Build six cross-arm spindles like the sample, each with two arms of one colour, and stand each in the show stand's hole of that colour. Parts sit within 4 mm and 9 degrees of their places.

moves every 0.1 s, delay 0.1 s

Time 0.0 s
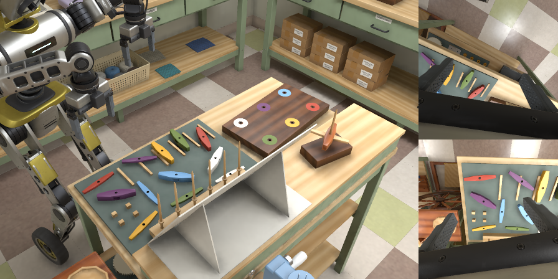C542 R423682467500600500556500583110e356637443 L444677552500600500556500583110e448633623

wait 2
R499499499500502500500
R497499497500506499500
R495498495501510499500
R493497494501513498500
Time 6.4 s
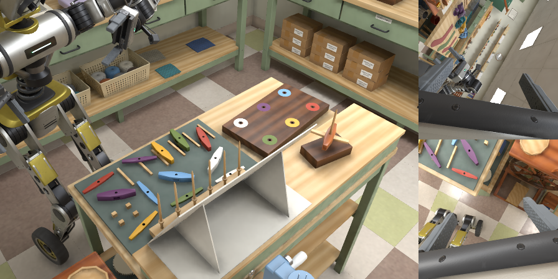C542 R376674447537593494484500401110e293655437 L432638495465511407524405480110e452638618

L491545520517518469500e500496494
L503545522518514469500e500497495
L514543523519510470500e500496495
L522538524519507472500e500496495
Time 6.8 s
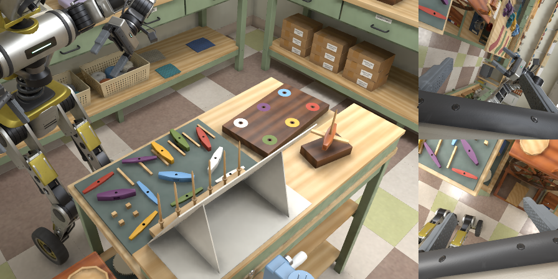C542 R377674447537593494484500401110e293655437 L427656503456551426472414457110e452637615

L529533524519505473500e500497495
L533526524518502475500e500497495
L535519523517500477500e500497495
L535513522516499479500e500497495
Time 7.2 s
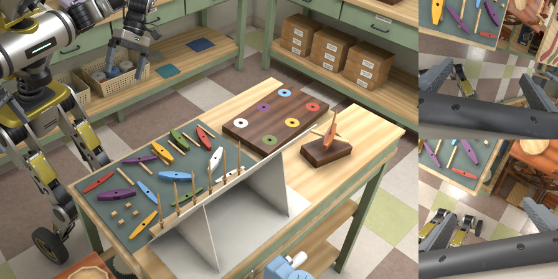C542 R377674447537593494484500401110e293655437 L438671514478582447440446441110e452636614

L533509521514498481500e500498496
L530504519512497483500e500498497
L527502517511496486500e500497497
L523500514509496488500e499496497
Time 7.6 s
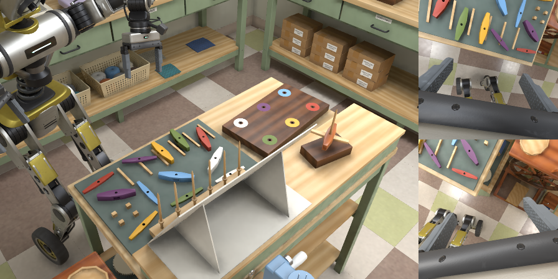C542 R377674447537593494484500401110e293655437 L453675523505594466431479431110e452635612

L518498512507496490500e499497498
L513498510505497492500e500500498
L509498506504498495500e500500498
L505500503
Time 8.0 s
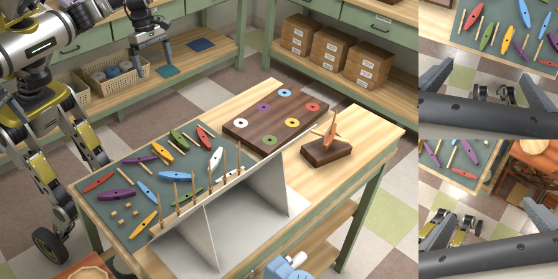C542 R377674447537593494484500401110e293655437 L461674528521595477433497426110e452634612

L502500501501500499500
hold
hold
hold
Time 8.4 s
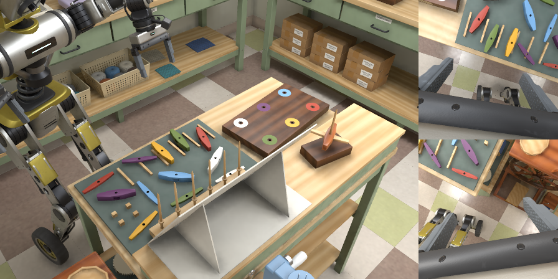C542 R377674447537593494484500401110e293655437 L462674529523595480433500426110e452634611

B500500501
B500500507
B500500516
L500500500 B500500526
R501500501 L500500501 B500500536
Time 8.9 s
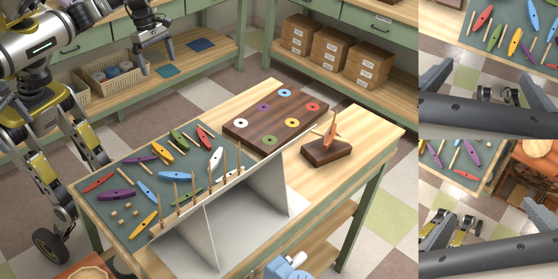C542 R380674448537593495487500401110e295655436 L463674533524595480435500424110e451634614

B500500546
B500500554
R501500500 B500500562
L500500501 B500500568
